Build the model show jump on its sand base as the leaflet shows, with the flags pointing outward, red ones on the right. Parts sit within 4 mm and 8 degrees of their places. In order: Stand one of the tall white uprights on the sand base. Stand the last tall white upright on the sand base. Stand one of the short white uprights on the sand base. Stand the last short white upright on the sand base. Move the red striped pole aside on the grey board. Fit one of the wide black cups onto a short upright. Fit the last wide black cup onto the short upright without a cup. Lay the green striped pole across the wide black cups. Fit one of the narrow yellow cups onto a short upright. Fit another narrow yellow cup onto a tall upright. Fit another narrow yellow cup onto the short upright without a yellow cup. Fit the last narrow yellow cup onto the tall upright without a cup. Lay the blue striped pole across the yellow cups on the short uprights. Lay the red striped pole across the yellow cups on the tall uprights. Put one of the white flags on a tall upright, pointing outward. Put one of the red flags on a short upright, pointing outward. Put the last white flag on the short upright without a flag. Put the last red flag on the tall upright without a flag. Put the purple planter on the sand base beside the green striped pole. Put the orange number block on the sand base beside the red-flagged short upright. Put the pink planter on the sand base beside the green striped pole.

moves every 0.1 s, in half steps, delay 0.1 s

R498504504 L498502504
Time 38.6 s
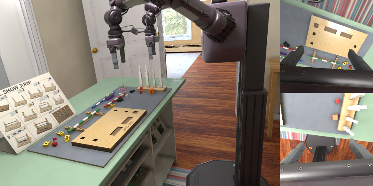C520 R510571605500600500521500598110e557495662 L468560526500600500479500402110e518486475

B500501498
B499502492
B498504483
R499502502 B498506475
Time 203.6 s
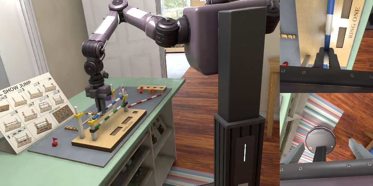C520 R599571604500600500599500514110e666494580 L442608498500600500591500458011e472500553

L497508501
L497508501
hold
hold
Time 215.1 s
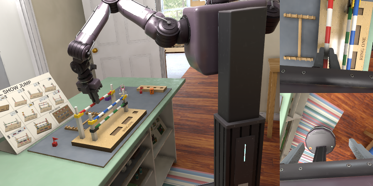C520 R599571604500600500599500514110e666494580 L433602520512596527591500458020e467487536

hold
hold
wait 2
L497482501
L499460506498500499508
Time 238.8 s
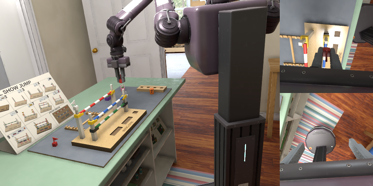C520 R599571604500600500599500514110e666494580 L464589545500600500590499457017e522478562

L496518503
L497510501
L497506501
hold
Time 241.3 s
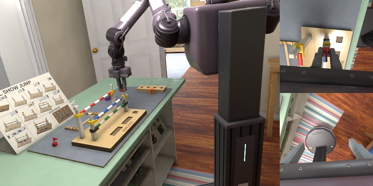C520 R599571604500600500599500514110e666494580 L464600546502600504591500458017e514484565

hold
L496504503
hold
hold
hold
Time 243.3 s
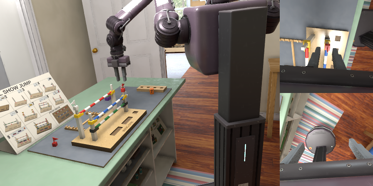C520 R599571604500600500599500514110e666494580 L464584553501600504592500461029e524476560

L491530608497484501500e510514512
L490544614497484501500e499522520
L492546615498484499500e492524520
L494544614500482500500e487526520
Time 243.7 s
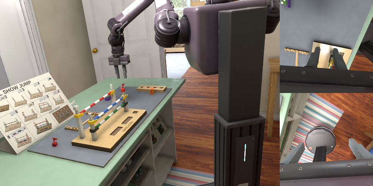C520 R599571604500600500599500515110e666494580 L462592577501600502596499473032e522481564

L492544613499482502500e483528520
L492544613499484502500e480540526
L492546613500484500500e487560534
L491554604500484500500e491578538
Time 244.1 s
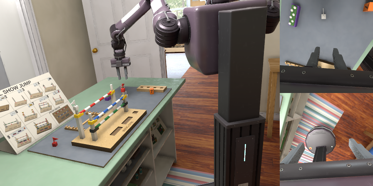C520 R599571604500600500599500514110e666494580 L461600602500600500599500486032e516492571

L492562588500486500500e490584536
L494572558500492500500e494580529
L496578529500496500500e502574522
L497570510
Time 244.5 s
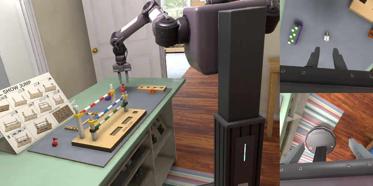C520 R599571604500600500599500514110e666494580 L461615615500600499600500493032e513510577

L496554503
L496532503
L496516503
hold
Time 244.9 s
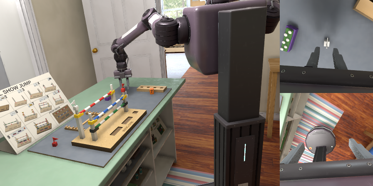C520 R599571604500600500599500514110e666494580 L461622615500600500600500493032e512515578

hold
hold
L498516504
L500528504e512518504
L500540504e509532505
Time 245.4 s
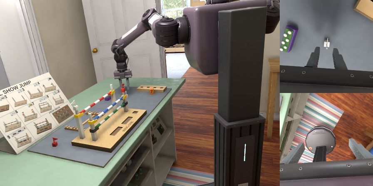C520 R599571604500600500599500514110e666494580 L461624615500600500600500493032e512518578

L500544504e509530505
L498544504
L497540501
L497530501
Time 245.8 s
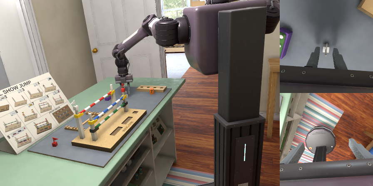C520 R599571604500600500599500514110e666494580 L461632616500600500600500493032e511525579

L497520501
L498512504
hold
hold
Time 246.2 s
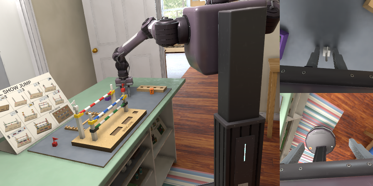C520 R599571604500600500599500515110e666494580 L461635616500600500600500493032e510526578

L497504501500500500478
hold
hold
hold
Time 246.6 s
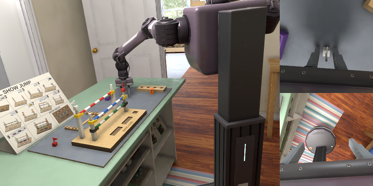C520 R599571604500600500599500514110e666494580 L461635616500600500600500493028e510526579

hold
hold
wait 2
L499484502
L497458501
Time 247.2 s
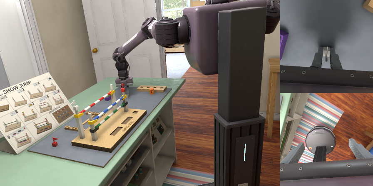C520 R599571604500600500599500514110e666494580 L461635615500600500600500493017e511525579

L497424496500496500500
L496400486500490500500
L492392469498480499500
L487398448498470499500
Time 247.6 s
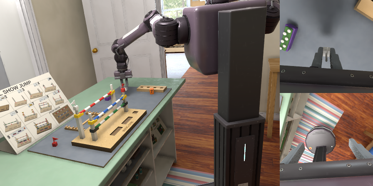C520 R599571604500600500599500514110e666494580 L461616613500600501600500498017e516511578

L480422422498454499500
L475446401498440499500
L471468388499432497500
L466480385498428499500
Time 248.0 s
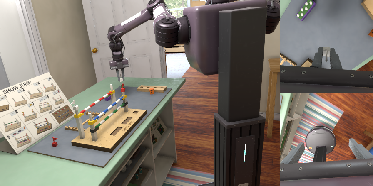C520 R599571604500600500599500514110e666494580 L457599595500600501593500536017e519499574

L458486386498426499500
L453486387498426499500
L448486389498426499500
L445484390500426500500
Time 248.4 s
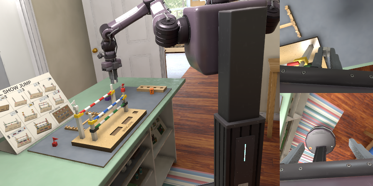C520 R599571604500600500599500515110e666494580 L448595569500600501560499580017e511493571

L445486390500428500500
L448486389498432499500
L453486387498434499500
L458486386498434499500e445472458
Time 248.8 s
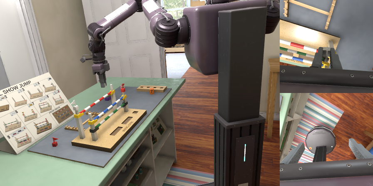C520 R599571604500600500599500514110e666494580 L438591547500600501516499599017e500489566

L466486383499434502500
L475486381499434502500
L484486379498434499500
L495486380498432499500
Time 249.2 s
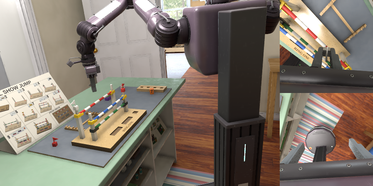C520 R599571604500600500599500514110e666494580 L431587517500600501459499591017e484484553

L504486380498432499500
L509488383500432500500
L514500392500438500500
L512516409498448499500
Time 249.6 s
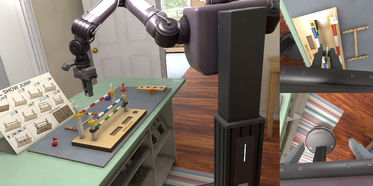C520 R599571604500600500599500514110e666494580 L432583491499600501419499559017e474481540

L505532448498470499500
L499540484498490499500
L497532501
L496520503
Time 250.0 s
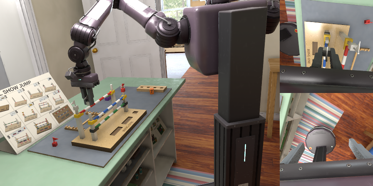C520 R599571604500600500599500514110e666494580 L434590481500600500409500542017e469484535

hold
L497506501
hold
hold
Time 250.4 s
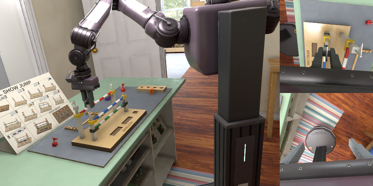C520 R599571604500600500599500514110e666494580 L434591481500600500409500542017e469484535

hold
L497506501
L496508498504500497500
L495510497506500497500
L494512495506500497500
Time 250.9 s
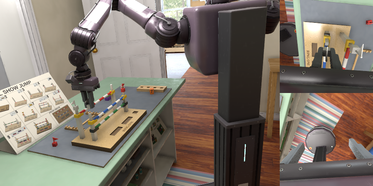C520 R599571604500600500599500514110e666494580 L434592480501600502409500542017e467485533

L493512496506500497500
L495512497506500497500
L496512498
L497512501502500501500
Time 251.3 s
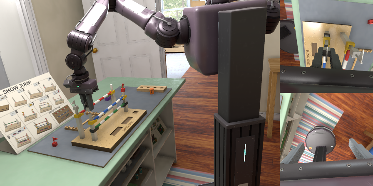C520 R599571604500600500599500515110e666494580 L433594479503600507409500542017e464486529

L497514501
L497516501
L497514501
L496514503
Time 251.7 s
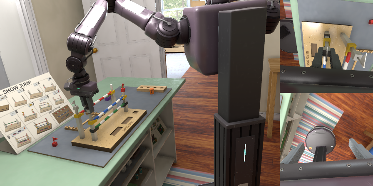C520 R599571604500600500599500514110e666494580 L433596479503600507409499542017e463487528

L498514504
L499514502
L497516501
L496516503
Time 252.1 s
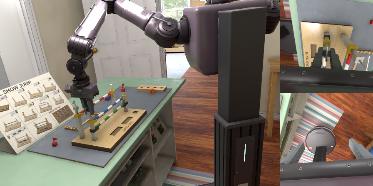C520 R599571604500600500599500514110e666494580 L433599479503600507409500542017e462488527

L496514503
L499512502
hold
L498508504501500498500
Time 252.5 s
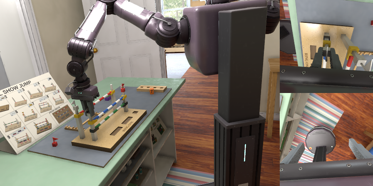C520 R599571604500600500599500514110e666494580 L433600479502600507409499542017e462488527

hold
hold
L496504503500500500500
hold
hold
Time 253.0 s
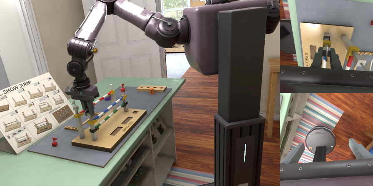C520 R599571604500600500599500514110e666494580 L433600479503600507409500542017e462488527

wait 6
L497504501500500500512
hold
hold
hold
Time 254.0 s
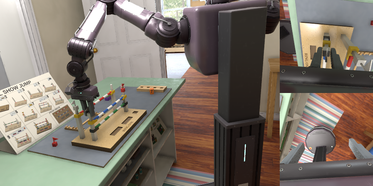C520 R599571604500600500599500514110e666494580 L433600479502600507409499542029e462488527

hold
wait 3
L498484504501500498500
L496460503499500497503
L492430503498504499500
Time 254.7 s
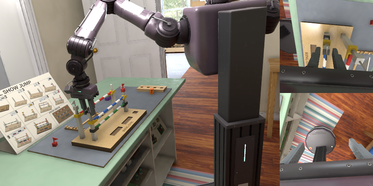C520 R599571604500600500599500514110e666494580 L433597479503600507409500542029e463488527

L483406502500512500500
L458404507500532500500
L430422508497552501500
L409462511496568503500
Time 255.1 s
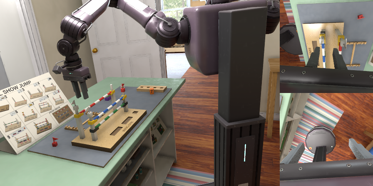C520 R599571604500600500599500514110e666494580 L424575480504600505422500562032e468481529

L400500511496576503500
L396530513499576502500
L396548513498576504500
L401564512500574504500
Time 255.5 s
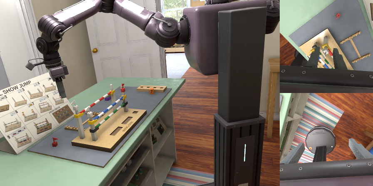C520 R599571604500600500599500515110e666494580 L403579482504600501468500595032e460490522

L409572511500570504500
L425578510500556504500
L443582509500540504500
L466588505500524504500
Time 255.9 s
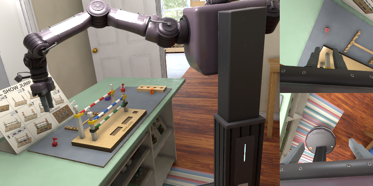C520 R599571604500600500599500515110e666494580 L387595484501600500511500599032e451504514

L480592503501512503500
L490594502
L495590502500502500500
L497576501
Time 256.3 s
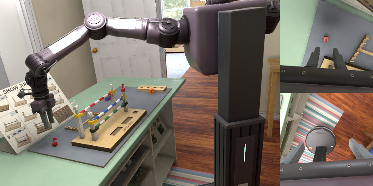C520 R599571604500600500599500514110e666494580 L384612484501600500517500599032e449512511

L497556501499500502500
L497534501
L496516503
hold
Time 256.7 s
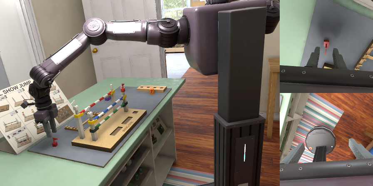C520 R599571604500600500599500514110e666494580 L384621484500600500517500599032e448518508

hold
L497518501500498500500
L497530501
L497540501500498500500
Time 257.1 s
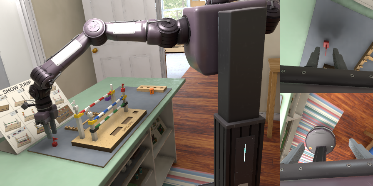C520 R599571604500600500599500514110e666494580 L384624484500600500516500599032e448519507

L496546503500498500500
L496546503
L496542503
L496532503
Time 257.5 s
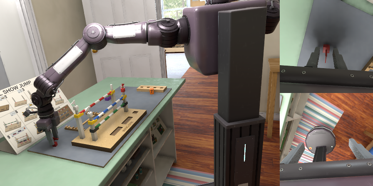C520 R599571604500600500599500514110e666494580 L384633484500600500515500599032e447524504

L497522501
hold
hold
L495506502
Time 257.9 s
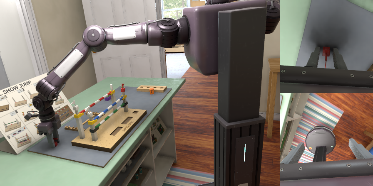C520 R599571604500600500599500514110e666494580 L384635484500600500515500599032e447525503

L495506502500500500478
hold
hold
hold
hold
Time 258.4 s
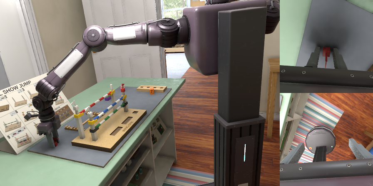C520 R599571604500600500599500514110e666494580 L384635484500600500515500599028e447525503

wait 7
L496508503
hold
hold
L496490503
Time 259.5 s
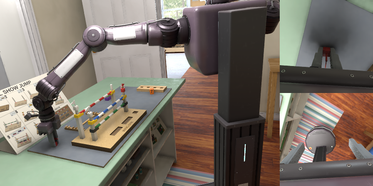C520 R599571604500600500599500514110e666494580 L384635484500600500515500599017e447525503

L500468504
L510438516500494500500
L523416530501486498500
L541416551501474498500
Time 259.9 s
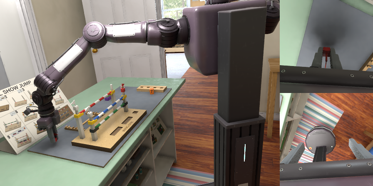C520 R599571604500600500599500514110e666494580 L386625486499600500512500599017e449515512

L558432566499466497500
L567446576498460499500
L571452580498458499500
L572456583499458497500
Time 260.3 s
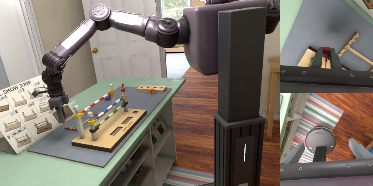C520 R599571604500600500599500514110e666494580 L399609501499600500485500599017e459498532

L572456583501460498500
L572456583501460498500
L573456581499458497500
L572456583499458497500
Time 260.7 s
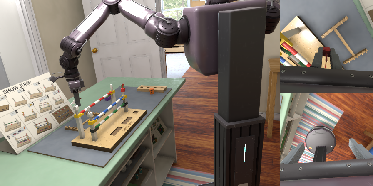C520 R599571604500600500599500514110e666494580 L415598519499600500455499590017e475484543

L572456583501458498500
L572456583501460498500
L570456582499460497500e596444503
L571456580499458497500e595448491
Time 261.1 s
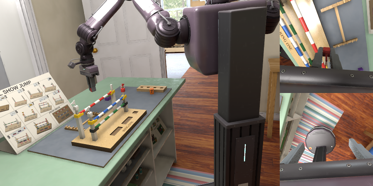C520 R599571604500600500599500514110e666494580 L432587536500600500430499571017e494472547

L569458579501458498500
L563474574500462500500
L554496565498468499500
L530520538499482497500
